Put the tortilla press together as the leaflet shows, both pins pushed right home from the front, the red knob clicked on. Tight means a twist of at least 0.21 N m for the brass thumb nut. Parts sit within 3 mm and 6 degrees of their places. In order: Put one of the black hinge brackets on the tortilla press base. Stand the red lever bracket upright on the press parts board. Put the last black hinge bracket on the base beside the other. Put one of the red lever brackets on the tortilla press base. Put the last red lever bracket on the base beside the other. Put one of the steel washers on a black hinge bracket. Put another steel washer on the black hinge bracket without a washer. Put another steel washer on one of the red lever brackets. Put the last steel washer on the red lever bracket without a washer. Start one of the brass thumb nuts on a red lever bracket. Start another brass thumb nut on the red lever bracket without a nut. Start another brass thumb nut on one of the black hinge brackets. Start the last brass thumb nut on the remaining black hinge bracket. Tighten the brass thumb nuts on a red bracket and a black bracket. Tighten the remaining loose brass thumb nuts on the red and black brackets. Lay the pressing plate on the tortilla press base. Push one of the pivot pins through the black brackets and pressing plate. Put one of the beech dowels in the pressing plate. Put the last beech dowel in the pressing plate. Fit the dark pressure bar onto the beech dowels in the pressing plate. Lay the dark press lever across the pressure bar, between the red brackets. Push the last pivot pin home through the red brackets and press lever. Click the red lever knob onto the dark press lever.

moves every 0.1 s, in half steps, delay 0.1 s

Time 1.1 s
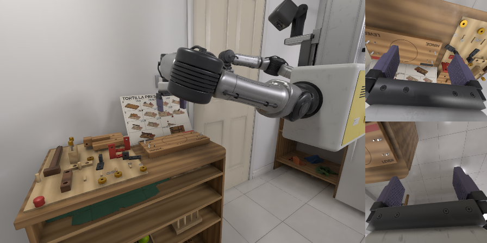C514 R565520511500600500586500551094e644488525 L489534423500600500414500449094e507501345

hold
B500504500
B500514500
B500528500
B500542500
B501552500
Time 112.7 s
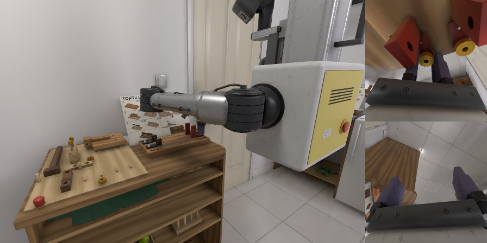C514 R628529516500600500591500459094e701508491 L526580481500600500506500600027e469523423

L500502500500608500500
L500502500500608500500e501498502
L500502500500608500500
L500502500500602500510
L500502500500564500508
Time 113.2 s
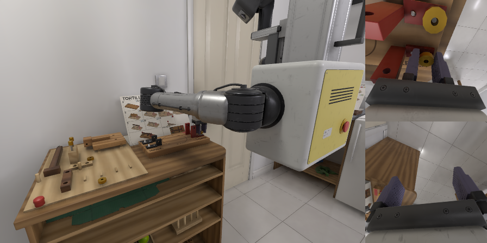C514 R628529516500600500591500459094e701508491 L526580481500600500588500547027e469523423

L500502500500524500500
L500502500500506500500
hold
hold
hold
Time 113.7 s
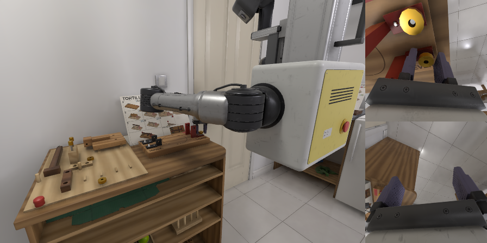C514 R628529516500600500591500459094e701508491 L526580481500600500600500509035e469523423

hold
L500476500
L500450500e499468498
L498438501e499458496
L498440501
L496450495
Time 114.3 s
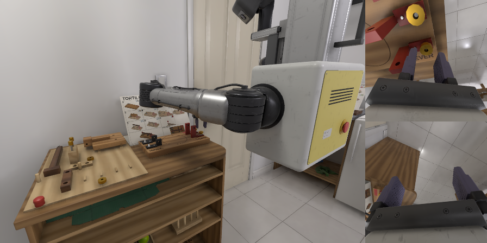C514 R628529516500600500591500459094e701509491 L525570481500600500600500509035e469518423

L486466486500498500500
L465480466500486500500
L444490445500470500509
L426498428498448501500
L419504420498430501500e442492402
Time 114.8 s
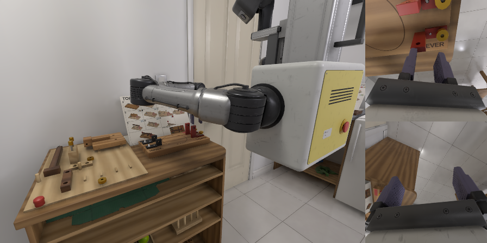C514 R628529516500600500591500459094e701508491 L516563472500600500597500525035e462514414

L418508418500416500500
L418510418500410500500
L422510423498408501500
L426512428498408501500
L428512432500408500500
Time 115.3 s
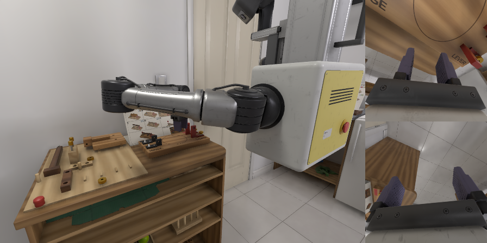C514 R628529515500600500591500459094e701509491 L495565450500600500549500587044e449514386

L430512431500410500500e483508397
L432514432498410501500e489508401
L433514434498408501500e496508403
L433514434500408500500e502510402
L433510434500408500500
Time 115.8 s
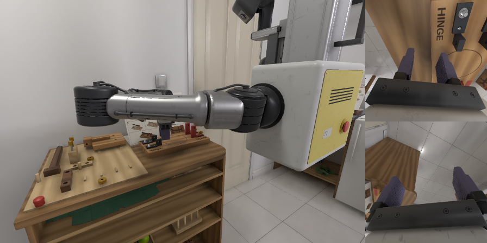C514 R628529516500600500591500459094e701508491 L478569433500600500473500596044e446517358

L433512434500408500500
L431516433500408500500
L430516431498408501500
L426514428498410501500
L423516425500410500500
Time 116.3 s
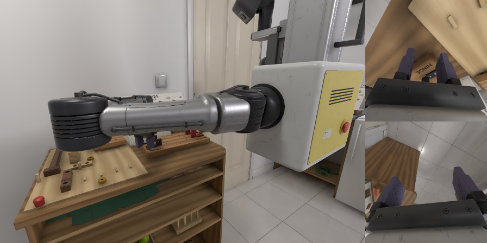C514 R628529516500600500591500459094e701509491 L460572414500600500409500541044e450522333

L420518422500410500500
L419518420500416500500
L418518418500424500500
L426516426498446501500
L436514435498468501500e524510467
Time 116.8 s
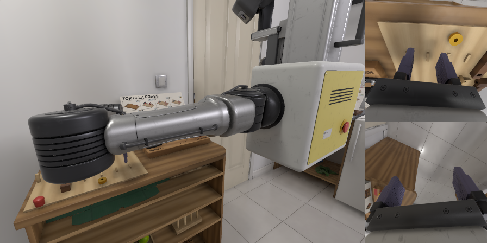C514 R628529516500600500591500459094e701509491 L436577390501600501410501457044e459524313

L452510454501486502500
L469508471501496502500
L486504486
hold
hold
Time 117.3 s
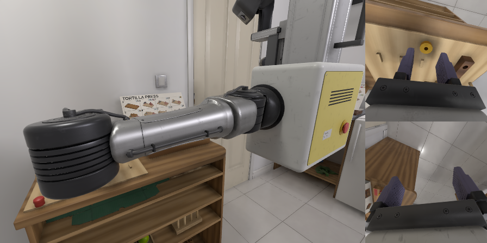C514 R628529516500600500591500459094e701509491 L427580381500600500414500448044e463526307

hold
hold
L500516500
L500534500
L500538500
L501532502
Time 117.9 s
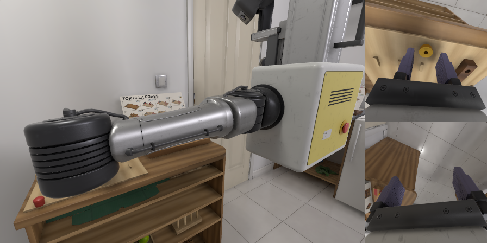C514 R628529516500600500591500459094e701509491 L427584381500600500414500449044e462526308

L500524500
L500520500
L500512500
hold
hold
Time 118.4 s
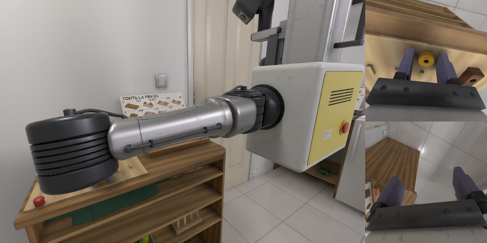C514 R628529516500600500591500459094e701509491 L427589381500600500414500449044e462526309

L500500500500500500460
L500500500500500500460
L500500500500500500460
L500500500500500500460
hold
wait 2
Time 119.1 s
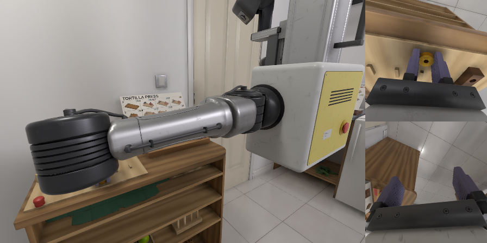C514 R628529516500600500591500459094e701509491 L427589381500600500414500449025e462526309

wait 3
L501478504
L502458510500498500500
L509454533500490500500
L519462559499478498500
L528470588499460498500
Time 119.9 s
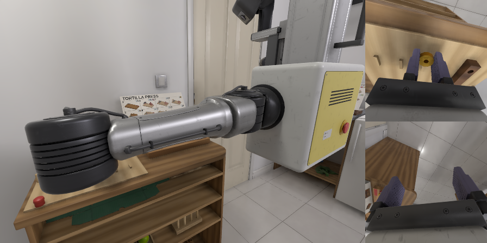C514 R628529515500600500591500459094e701509492 L427584383500600500415500447025e461525310

L532478610500444500500
L536484619500432500500e457486599
Re501494497 L539488620500426500500e462480605
L538492618500424500500
L535494617501426502500
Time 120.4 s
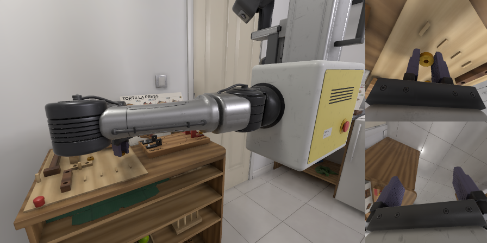C514 R628529516500600500591500459094e701508491 L437577413500600500455500411025e450522333

L538496618502428499500
L538498618502434499500
L534498609500446500500
L530500593501460502500
L523500568501478502500
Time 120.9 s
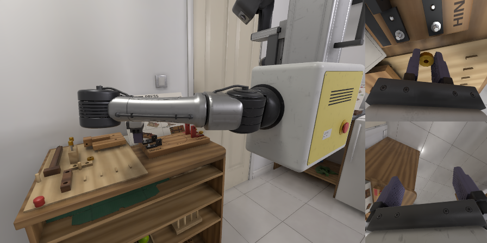C514 R628529516500600500591500459094e701508491 L445576442500600500512500401025e446520364

L513500544
L506500521502498499500
hold
hold
hold
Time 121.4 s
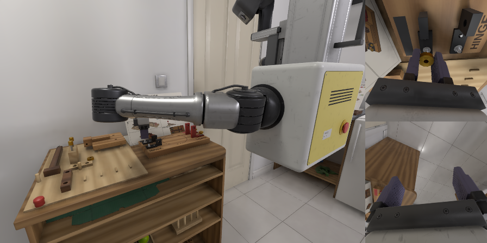C514 R628529516500600500591500459094e701508491 L449576456500600500526500404025e447520374

hold
L500508500
L499518498
L499520498e500500506
Re499504503 L500516500
L501510502
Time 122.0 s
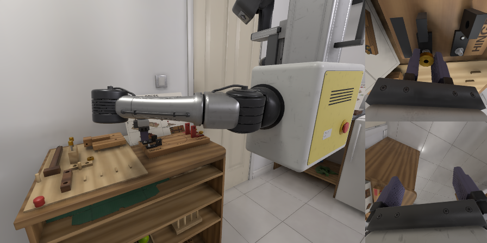C514 R628529516500600500591500459094e701508491 L449579455500600500526500404025e447521374

hold
hold
hold
L500502500500550500500
L500502500500598500500
